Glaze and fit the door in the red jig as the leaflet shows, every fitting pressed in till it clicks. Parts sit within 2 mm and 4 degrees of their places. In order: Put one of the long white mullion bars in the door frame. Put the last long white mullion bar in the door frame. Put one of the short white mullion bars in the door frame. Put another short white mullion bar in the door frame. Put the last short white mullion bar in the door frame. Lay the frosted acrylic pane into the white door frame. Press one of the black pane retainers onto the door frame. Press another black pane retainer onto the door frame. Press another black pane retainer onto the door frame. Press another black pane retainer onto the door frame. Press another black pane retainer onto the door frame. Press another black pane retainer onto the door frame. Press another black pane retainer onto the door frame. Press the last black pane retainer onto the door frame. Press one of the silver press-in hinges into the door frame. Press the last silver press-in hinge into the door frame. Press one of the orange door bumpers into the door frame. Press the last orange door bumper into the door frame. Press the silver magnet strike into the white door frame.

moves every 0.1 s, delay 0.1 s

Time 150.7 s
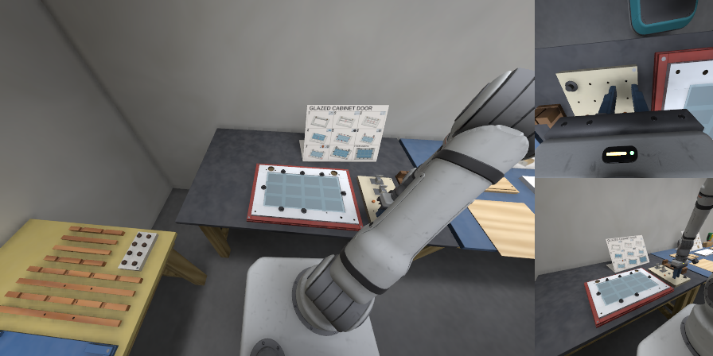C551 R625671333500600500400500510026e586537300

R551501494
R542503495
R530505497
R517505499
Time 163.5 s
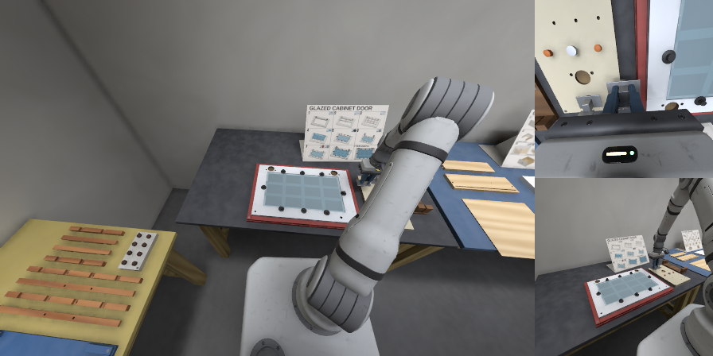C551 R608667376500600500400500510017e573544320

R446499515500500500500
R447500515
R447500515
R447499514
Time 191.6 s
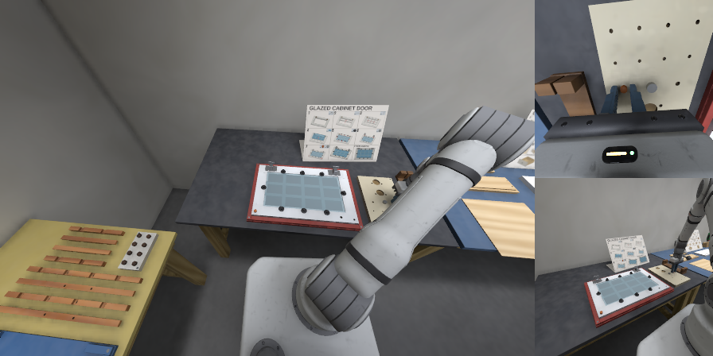C551 R648678354500600500400500509021e598554312

R500500500500500500479
hold
hold
hold
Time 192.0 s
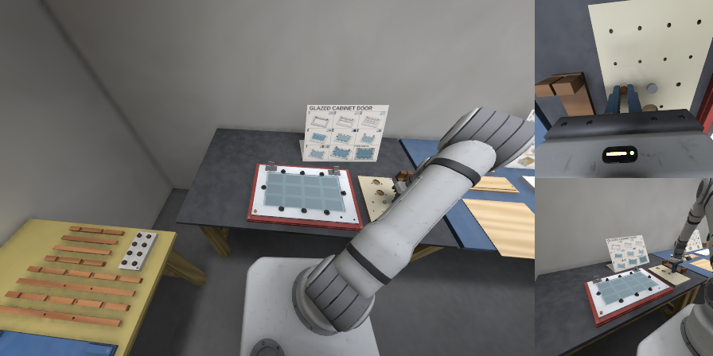C551 R648679354500600500400500509011e598554312

R500498500
R500490500
R497481499
R487477494
R474480490
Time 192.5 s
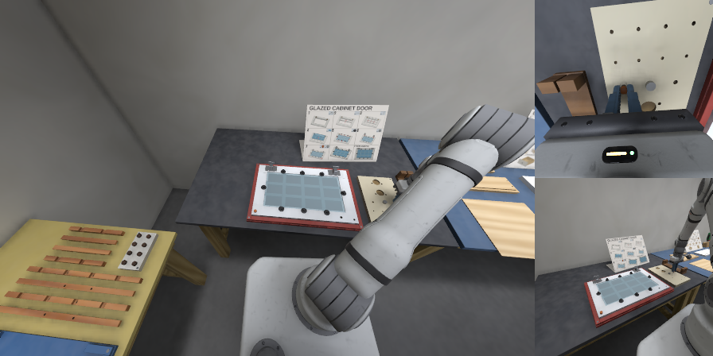C551 R647673353500600500400500509011e595550310

R462488486
R455496483
R453500482
R453500482
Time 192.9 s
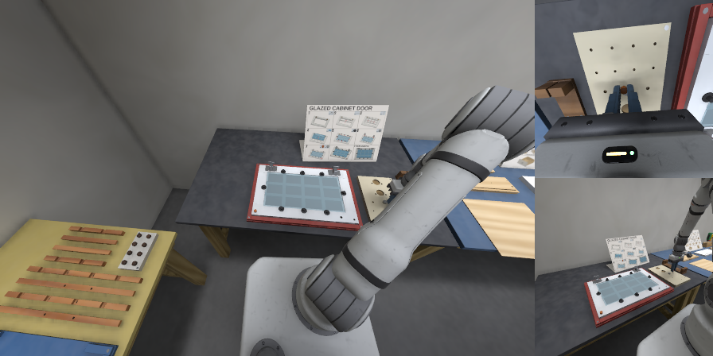C551 R631670347500600500400500510011e585540306

R453500482
R453500481
R453500481
R454500482
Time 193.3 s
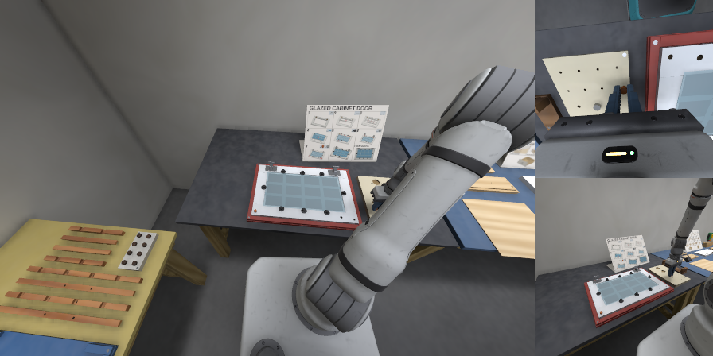C551 R611670340500600500400500510011e576533303

R458500484
R464501486
R474505490
R484508494
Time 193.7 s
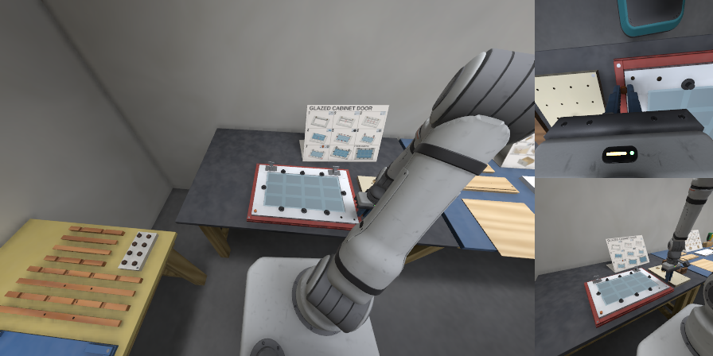C551 R595670333500600500400500510011e569529301

R493507498
hold
hold
hold
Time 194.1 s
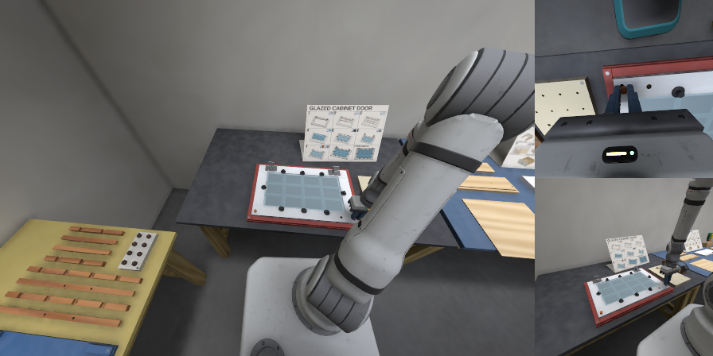C551 R592673332500600500400500509011e569530303

R502500500
R503501500
R503502500
R501504500
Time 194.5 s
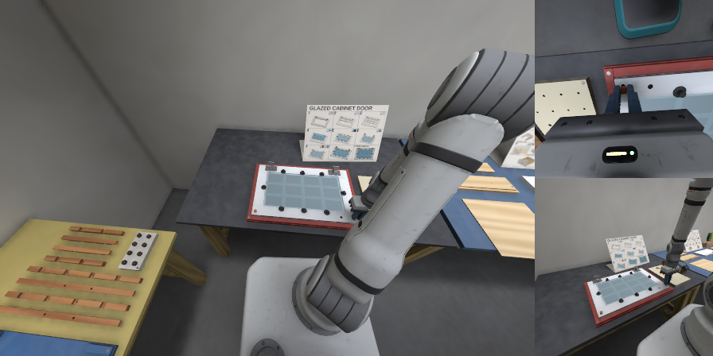C551 R593673332500600500400500510011e570530303

R500505500
R500506499
R500506499
R500506500
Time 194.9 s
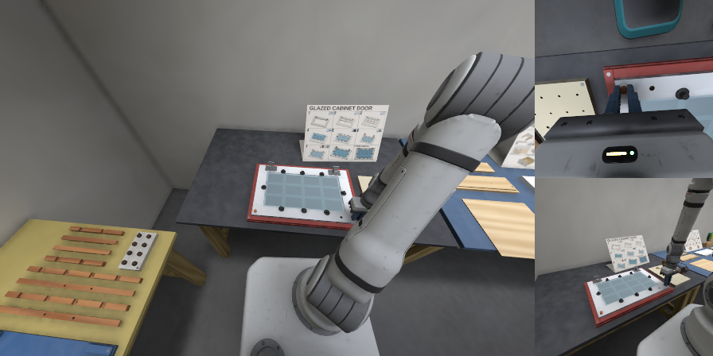C551 R593675332500600500400500509011e571531304

R500506500
R500506500
R500509500
R500500501
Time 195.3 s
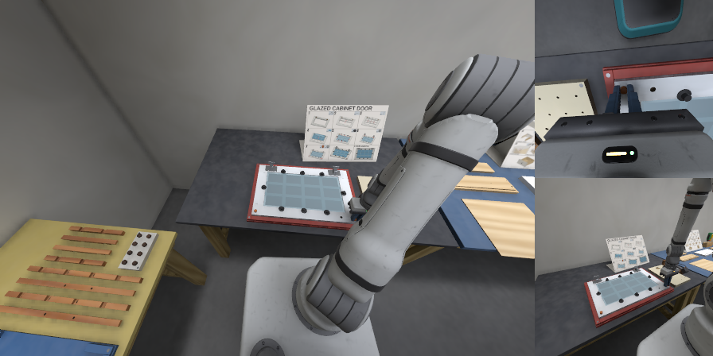C551 R593676333500600500400500510012e572532306

R500500500
hold
hold
hold
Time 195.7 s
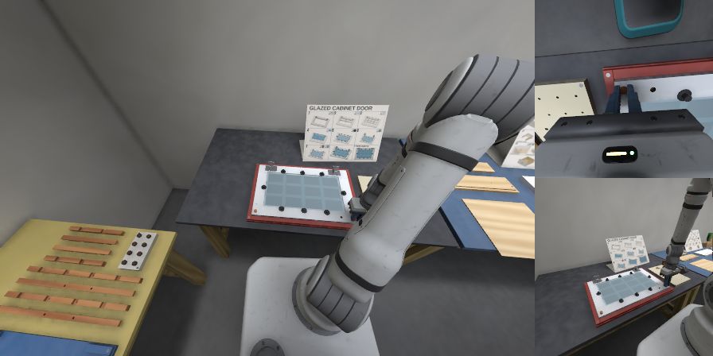C551 R593676332500600500400500509011e571532305

hold
hold
R500499499
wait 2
R500499499500500500512
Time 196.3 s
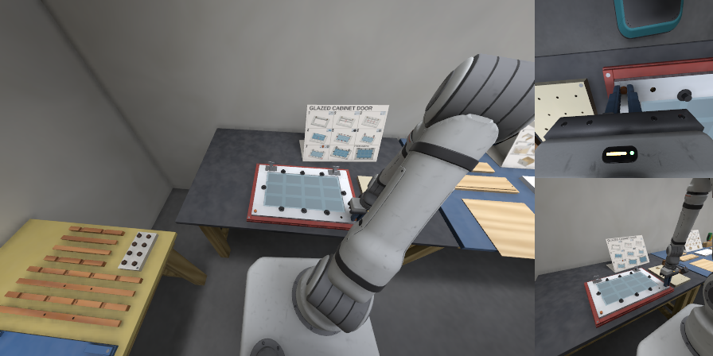C551 R593676332500600500400500509011e571532305

hold
hold
hold
R502494502500500500507
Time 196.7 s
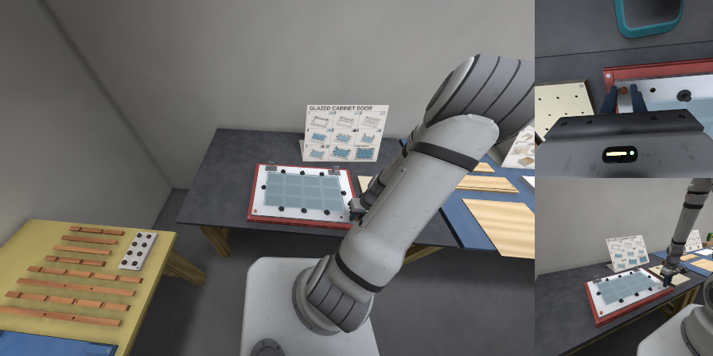C551 R593676332500600500400500509023e571532305

R505485503
R515483508
R530491516
R542499523
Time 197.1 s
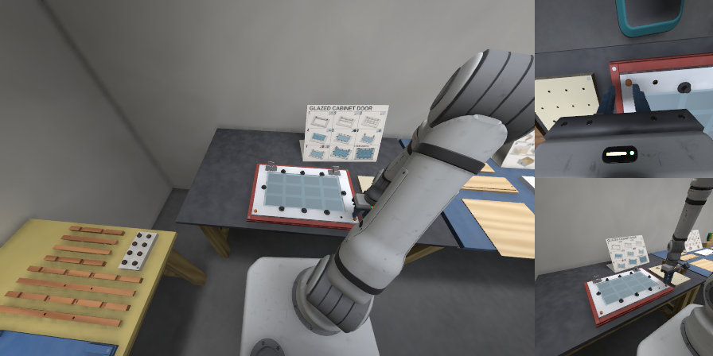C551 R599671336500600500400500509030e572531303

R547503525
R548502525
R549502525
R547502525
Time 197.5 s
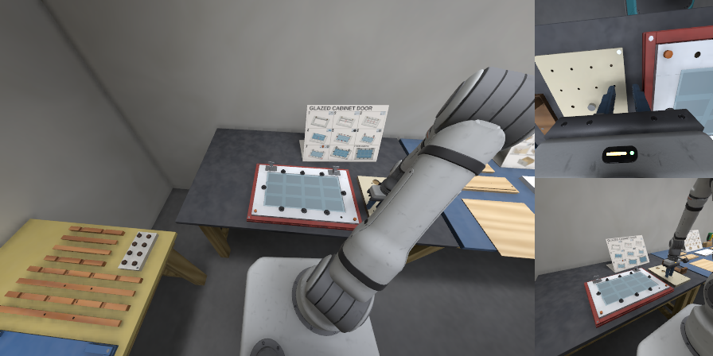C551 R619672346500600500400500509030e582538307

R542502523
R534502518
R525505512
R514505507
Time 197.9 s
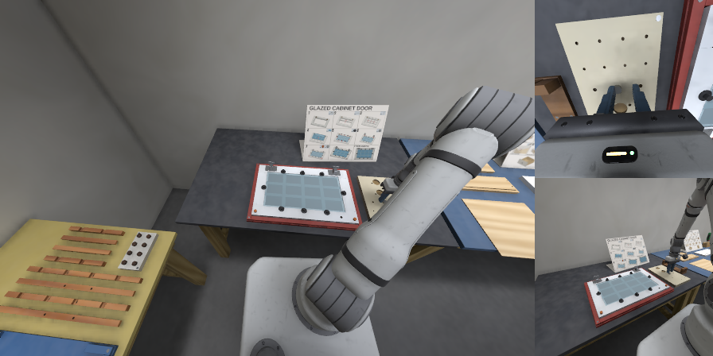C551 R634673354500600500400500509030e589546311

R506503503
hold
hold
hold
R500505501
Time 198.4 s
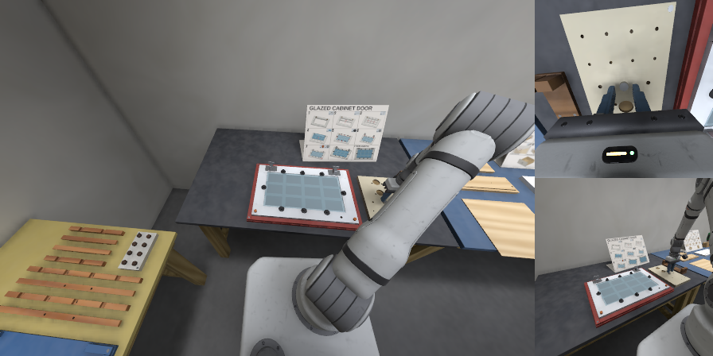C551 R635674355500600500400500509030e590547311

R500510501500500500495
R500511500
R500508500
R499504500
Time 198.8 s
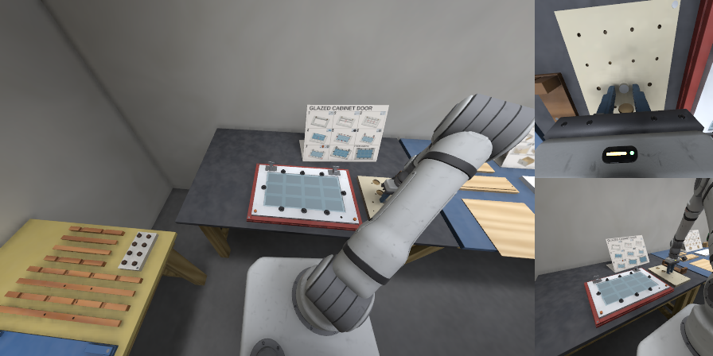C551 R635677355500600500400500509026e592549313

R500502500
hold
R500500499500500500474
hold
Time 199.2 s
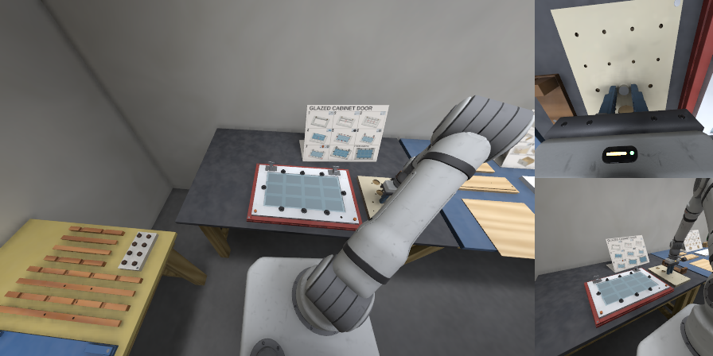C551 R635678355500600500400500509021e592550313

hold
hold
R500498500
R500489500
R498480499
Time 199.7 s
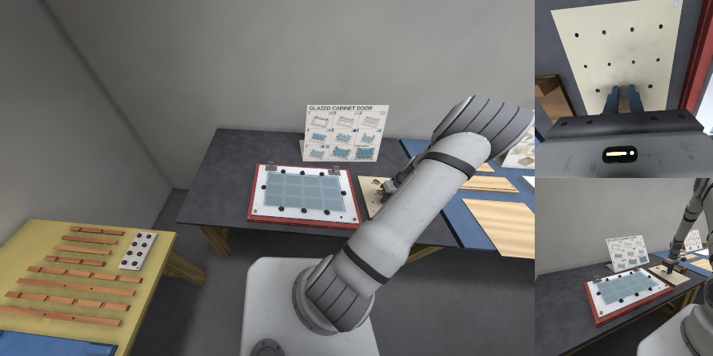C551 R635678355500600500400500509016e591549312

R487476496
R474479491
R462488487
R456496484500500500500
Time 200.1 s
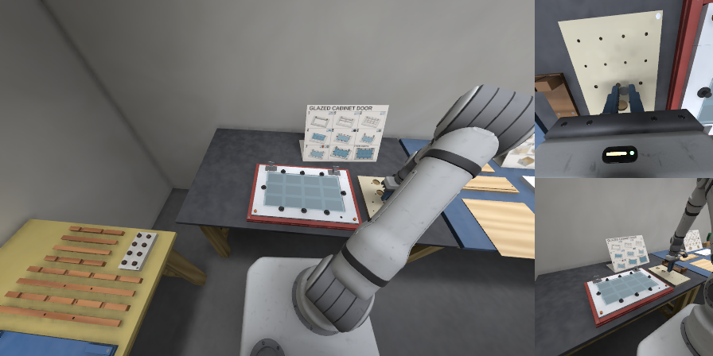C551 R628669352500600500400500510016e583540308

R453500483
R452501483
R452501483
R453500484
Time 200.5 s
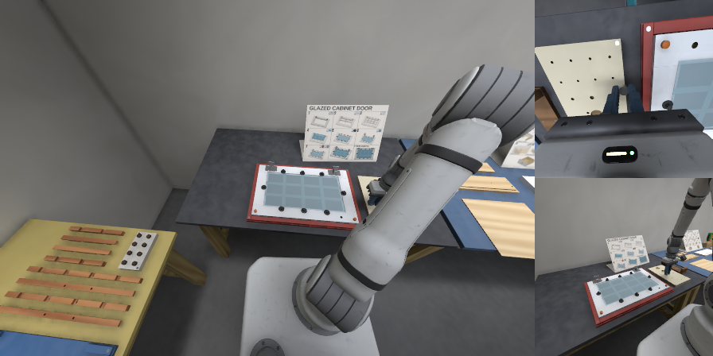C551 R608669345501600500400501510016e574533305

R453500484
R454500483
R458501484
R464501487
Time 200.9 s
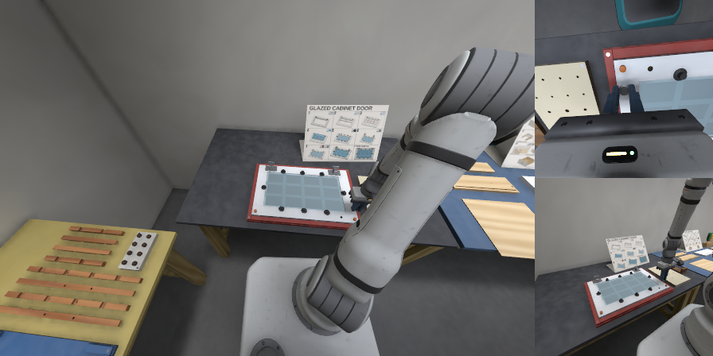C551 R589669339501600500400501510016e564528303

R474505491
R484509495
R493507498
hold
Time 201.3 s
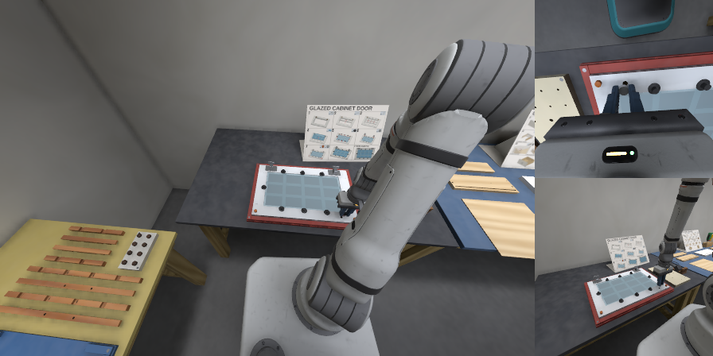C551 R579672335500600500400500510016e562528304

hold
hold
R501500500
R501501500
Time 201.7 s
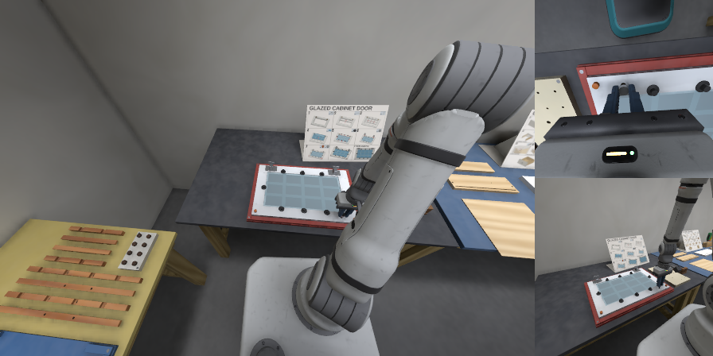C551 R579672335500600500400500510016e562528304

R500503499
R500504500
R500505500
R500505500
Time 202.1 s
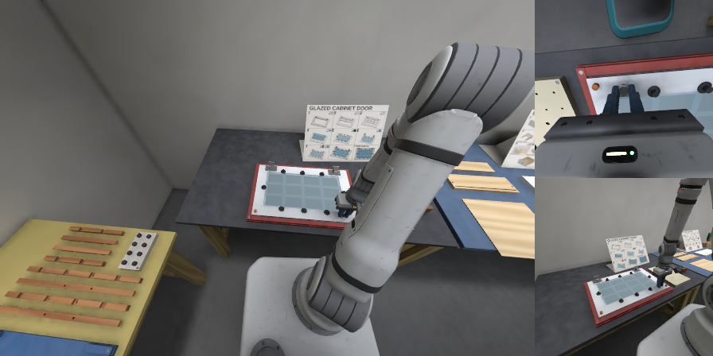C551 R579674335500600500400500510016e562529306

R500506499
R500506499
R500506500
R500506500
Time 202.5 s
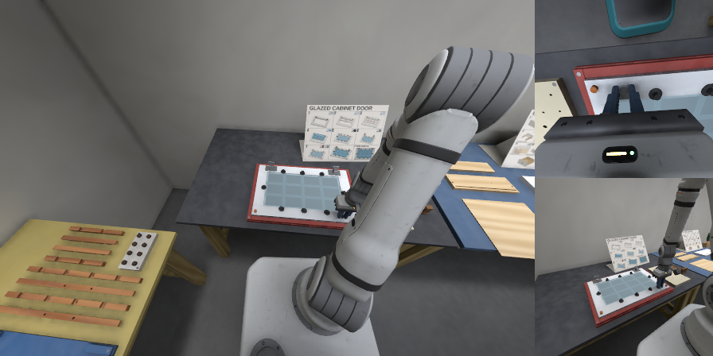C551 R579676335500600500400500510016e564531308

R500506500
R500508500
R500510500
R500512500
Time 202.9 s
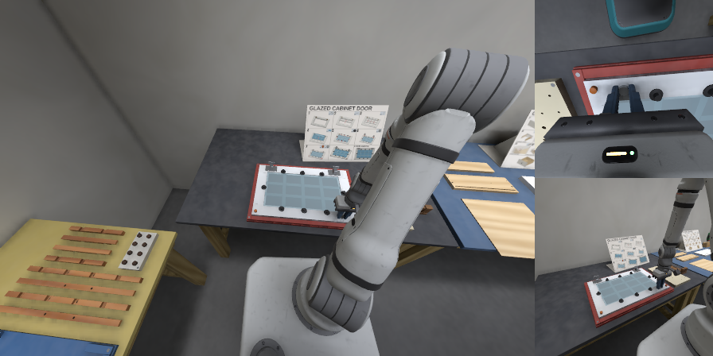C551 R579677336500600500400500510017e564531309

R500500500
hold
hold
hold
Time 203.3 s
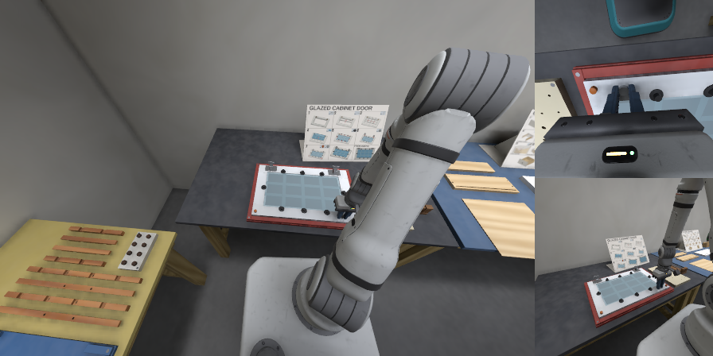C551 R579677336500600500400500509016e564531308

hold
hold
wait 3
R500500499500500500513
hold
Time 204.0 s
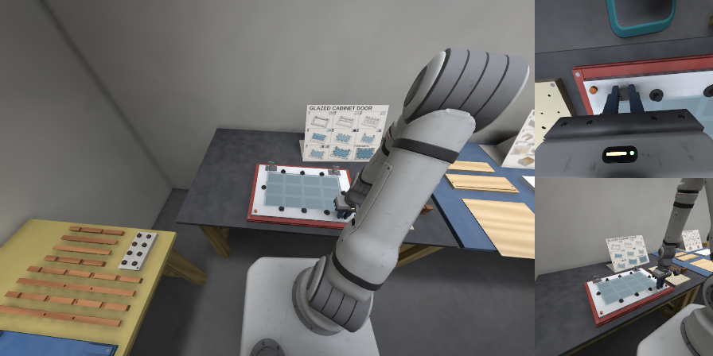C551 R579677335500600500400500509019e564531308

hold
hold
R500495501
R500486501
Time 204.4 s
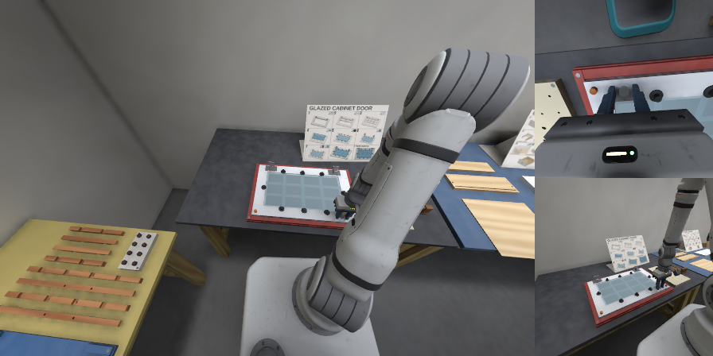C551 R579676335500600500400500510029e564531308

R500475501500500500521
R500467501
R500461504
R501457507
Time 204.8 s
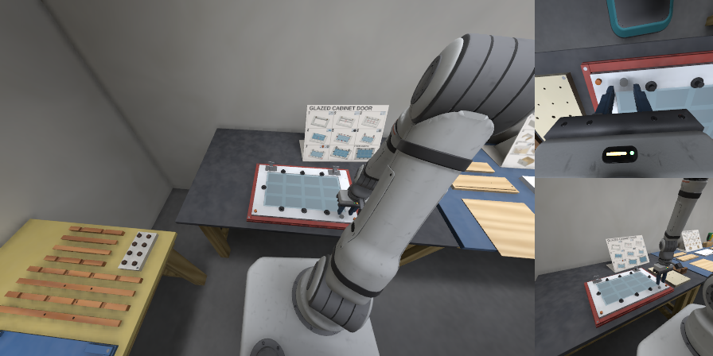C551 R579663336500600500400500510043e557524297

R501459510
R501464511
R501471510
R501478508
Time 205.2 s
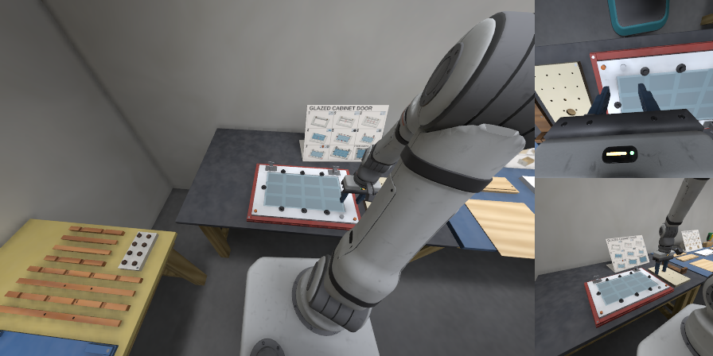C551 R580648340500600500400500509050e551519287

R501486506
hold
hold
hold
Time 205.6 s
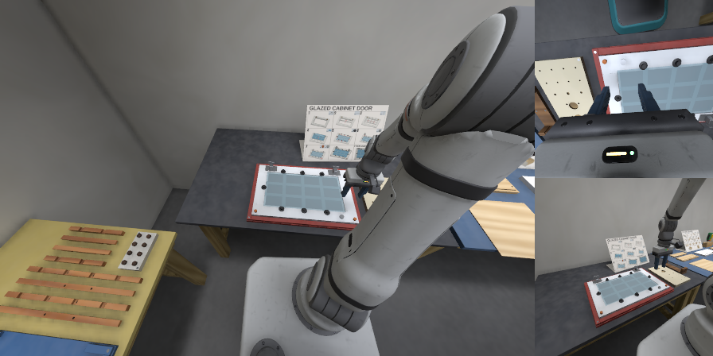C551 R580644341500600500400500509050e550519285

hold
hold
hold
hold
